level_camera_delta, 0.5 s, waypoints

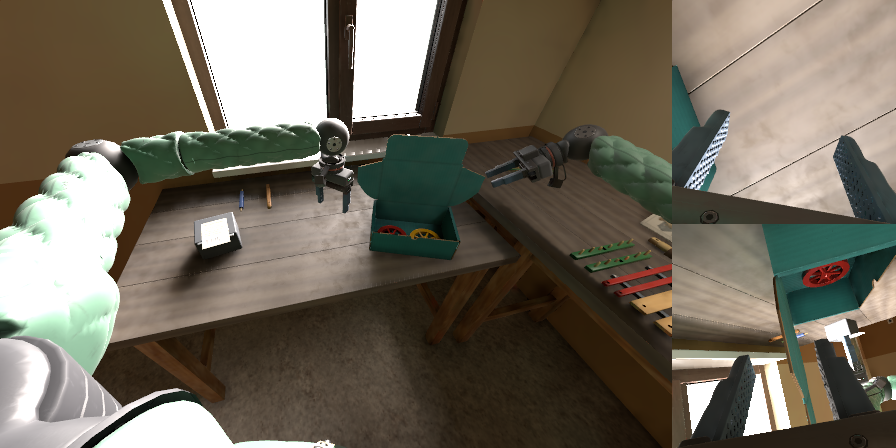R 466 400 634, -81 57 11, -16 -4 -99, 46. L -11 466 599, 0 100 1, -84 0 54, 80. Base. Head 17 42. Camera 603, 0 68 74, 100 0 0

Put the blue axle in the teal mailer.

R499500500500500500500 L358501556499466501487 B500500500 E500500
